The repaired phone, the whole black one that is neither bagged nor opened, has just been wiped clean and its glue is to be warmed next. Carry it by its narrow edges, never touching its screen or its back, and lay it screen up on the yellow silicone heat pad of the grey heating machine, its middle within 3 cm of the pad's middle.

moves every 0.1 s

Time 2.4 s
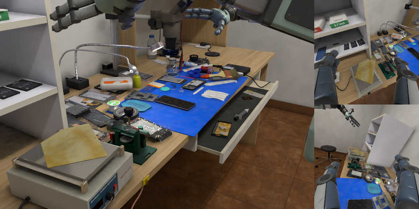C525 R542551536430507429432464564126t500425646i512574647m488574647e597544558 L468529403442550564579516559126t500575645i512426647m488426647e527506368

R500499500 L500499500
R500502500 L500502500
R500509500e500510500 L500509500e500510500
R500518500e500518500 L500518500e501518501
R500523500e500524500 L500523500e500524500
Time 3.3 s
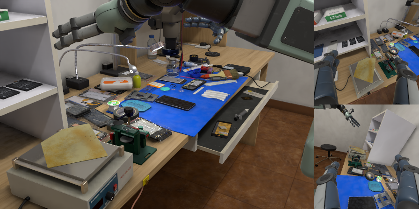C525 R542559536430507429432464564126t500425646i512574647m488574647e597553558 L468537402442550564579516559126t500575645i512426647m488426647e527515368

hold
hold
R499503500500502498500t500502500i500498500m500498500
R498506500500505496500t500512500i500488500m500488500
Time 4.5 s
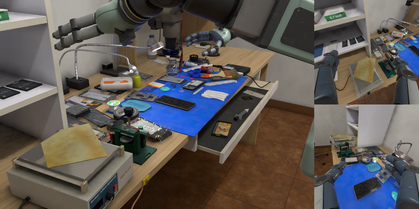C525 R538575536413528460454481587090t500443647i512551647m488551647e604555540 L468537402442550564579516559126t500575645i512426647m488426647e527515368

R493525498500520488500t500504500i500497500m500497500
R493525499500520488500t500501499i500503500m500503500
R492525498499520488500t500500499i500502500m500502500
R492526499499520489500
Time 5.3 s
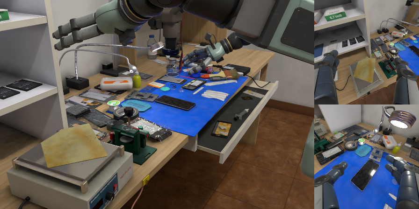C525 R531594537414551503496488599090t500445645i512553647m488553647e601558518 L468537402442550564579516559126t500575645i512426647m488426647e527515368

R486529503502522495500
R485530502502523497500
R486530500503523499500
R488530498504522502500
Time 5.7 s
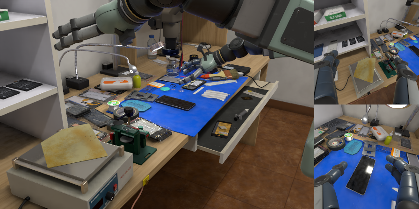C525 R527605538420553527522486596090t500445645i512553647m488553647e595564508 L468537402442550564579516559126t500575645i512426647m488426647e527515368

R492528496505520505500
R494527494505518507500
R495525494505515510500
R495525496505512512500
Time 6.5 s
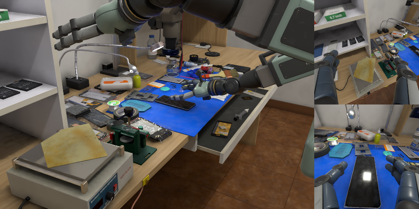C525 R523621536421529554553486584090t500445645i512553647m488553647e589589493 L468537402442550564579516559126t500575645i512426647m488426647e527515368

hold
hold
R500500501500500501500
R500500501
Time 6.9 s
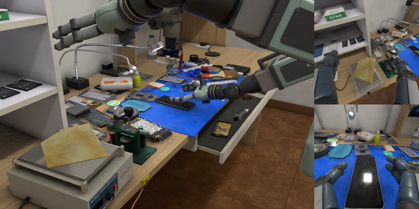C525 R523623536421526555554487583090t500445645i512553647m488553647e589593492 L468537402442550564579516559126t500575645i512426647m488426647e527515368

hold
hold
hold
R496505502
R493512503
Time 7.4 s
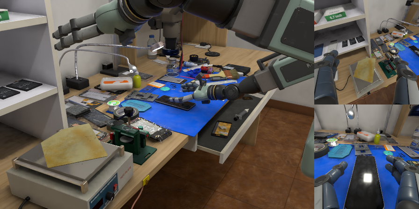C525 R522624537421526555554487583090t500445645i512553647m488553647e589593493 L468537402442550564579516559126t500575645i512426647m488426647e527515368

R492519504500499500500
R494522503
R497520502
R499516501
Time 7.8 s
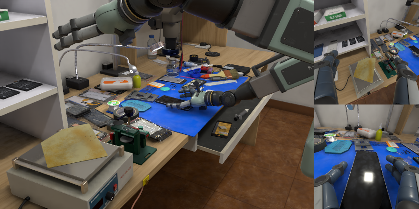C525 R520631537420526555553487584090t500445645i512553647m488553647e587600494 L468537402442550564579516559126t500575645i512426647m488426647e527515368

R500509500
hold
hold
hold
Rt500513500i500489500m500489500
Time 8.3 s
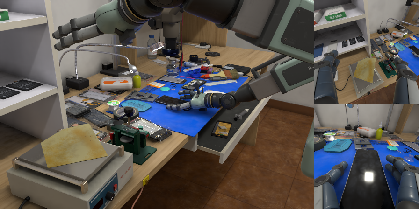C525 R520632537420525555553488584090t500446645i512553647m488553647e586601494 L468537402442550564579516559126t500575645i512426647m488426647e527515368

hold
Ri500489500m500489500
Rt500508500i500489500m500501500
Ri500488500
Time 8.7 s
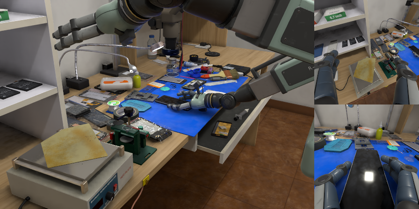C525 R520632537420525554553488584070t500456646i512539647m488546647e586602494 L468537402442550564579516559126t500575645i512426647m488426647e527515368

Rt500506500i500490500
Rt500495500i500495500
Rt500503500m500498500
Rt500509499i500496498m500493499
Rt500516498i500491497m500488499
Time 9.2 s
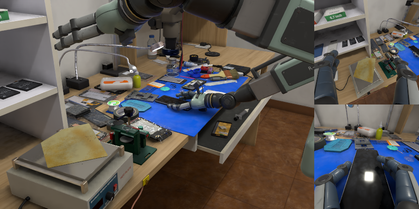C525 R520632537420525554553488584065t500456646i512531647m488546647e586602494 L468537402442550564579516559126t500575645i512426647m488426647e527515368

Rt500517498i500491498m500488500
R501501501t500518497i500491498m500485499
Rm500483499
Ri500495499
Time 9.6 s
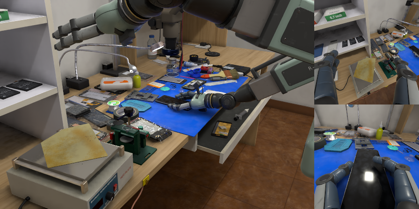C525 R520632537420525554553488584057t500460645i512522644m488547647e586602494 L468537402442550564579516559126t500575645i512426647m488426647e527515368

Ri500497500m500481498
hold
hold
R501499501
R501496501
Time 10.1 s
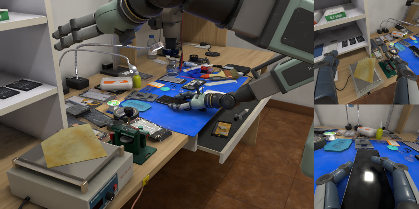C525 R520632537420526554553487584055t500460645i512518644m488547647e586602494 L468537402442550564579516559126t500575645i512426647m488426647e527515368

R501490501
R500484501
R500481501
R500482500
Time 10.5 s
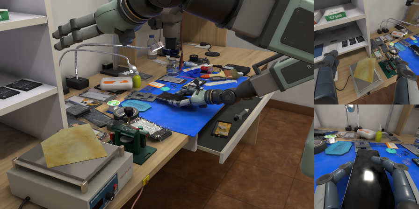C525 R520628537420526554553487584055t500461645i512518644m488548647e587598494 L468537402442550564579516559126t500575645i512426647m488426647e527515368

R500487500
hold
hold
hold
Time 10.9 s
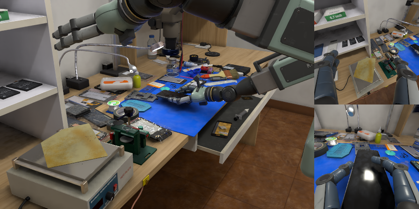C525 R520625537420526554553487584055t500461645i512518644m488548647e587595494 L468537402442550564579516559126t500575645i512426647m488426647e527515368

hold
hold
hold
R501498501
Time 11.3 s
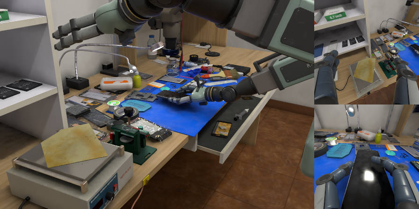C525 R520625537420526554553487584055t500461645i512518644m488548647e587595494 L468537402442550564579516559126t500575645i512426647m488426647e527515368

hold
hold
hold
R497493494
R492485488
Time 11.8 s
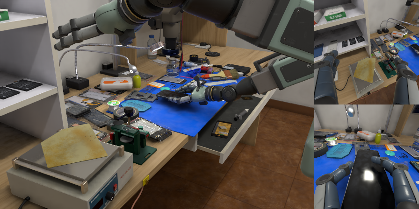C525 R520625537420526555553487584055t500461645i512518644m488548646e587595494 L468537402442550564579516559126t500575645i512426647m488426647e527515368

R487474478500499500500
R483465470500497500500
R480459463500496500500
R477455459500495500500
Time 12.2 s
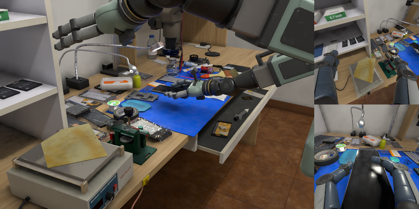C525 R515614528419526553551487585055t500461645i512518644m488548646e584586487 L468537402442550564579516559126t500575645i512426647m488426647e527515368

R475455456500494500500
R474457454500493501500
R473461452501492501500
R471464450501492502500
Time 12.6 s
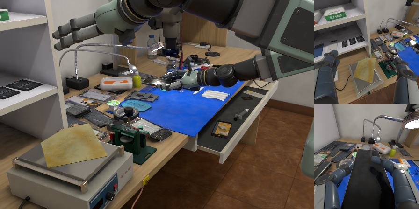C525 R506600512415526547545487588055t500461645i512518644m488548646e580575478 L468537402442550564579516559126t500575645i512426647m488426647e527515368

R470469448501491501500
R469474446500491501500
R468481444500492500500
R467487443500492500500
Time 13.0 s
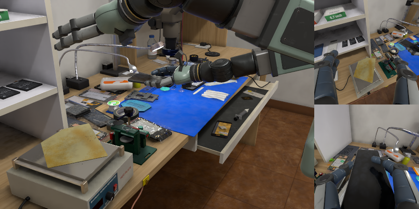C525 R495591494411525538536487592055t500461645i512518644m488548646e573568467 L468537402442550564579516559126t500575645i512426647m488426647e527515368

R467492442500493500500
R467496442500493499500
R467498442499494499500
R467498442499495499500
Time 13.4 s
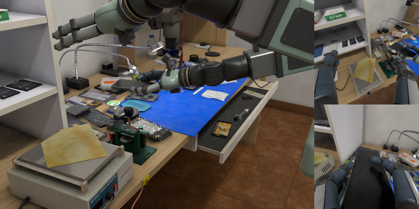C525 R484589473409526531529487595055t500461645i512518644m488548646e564567455 L468537402442550564579516559126t500575645i512426647m488426647e527515368

R467499441500495499500
R467499441500495500500
R467499442500496500500
R467498442500496500500
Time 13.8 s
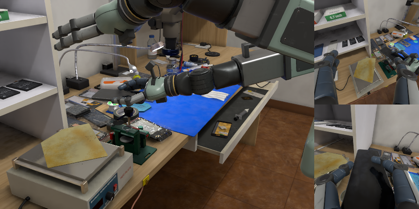C525 R472589453407526527524487596055t500461645i512518644m488548646e553567440 L468537402442550564579516559126t500575645i512426647m488426647e527515368

R467499442500497501500
R467500442500497501500
R467502442500497501500
R468505443500497501500
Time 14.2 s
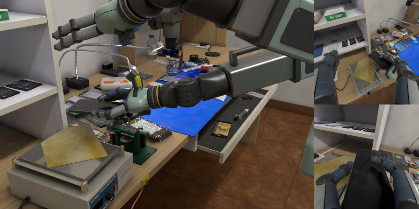C525 R460590432406526523521487597055t500461645i512518644m488548646e541569425 L468537402442550564579516559126t500575645i512426647m488426647e527515368

R470515447
R475524454
R482530468
R490530481500500499500
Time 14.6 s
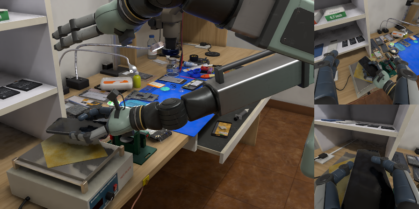C525 R451597416406525522519487597055t500461645i512518644m488548646e531576411 L468537402442550564579516559126t500575645i512426647m488426647e527515368

R496524492
R499518498
R500510500
R500504501499499500500
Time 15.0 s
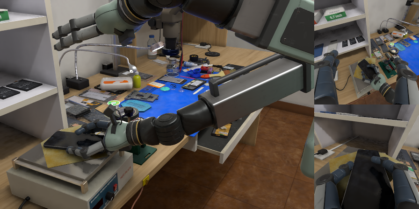C525 R450604413406526522519487597055t500461645i512518644m488548646e530582409 L468537402442550564579516559126t500575645i512426647m488426647e527515368

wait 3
Rt500511499m500485499
Rt500504500m500495500
Rt500499500i500501500m500501500
Rt500497500i500503500m500503500
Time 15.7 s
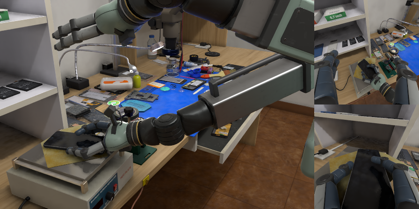C525 R450605414406526521519488597057t500460645i512519644m488550646e530582409 L468537402442550564579516559126t500575645i512426647m488426647e527515368

Rt500495500i500506500m500505500
Rt500482500i500530502m500515500
Rt500479500i500532503
Rt500478499i500527502m500507500
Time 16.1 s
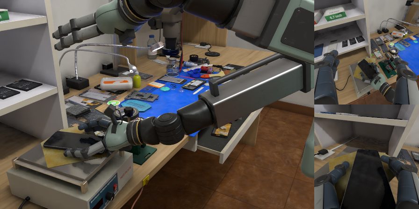C525 R450604414406526521519488597090t500447646i512545647m488563647e530582409 L468537402442550564579516559126t500575645i512426647m488426647e527515368

R500501499t500483498i500514500m500497500
Rm500492500
R500500499m500492500
R500493499m500495500
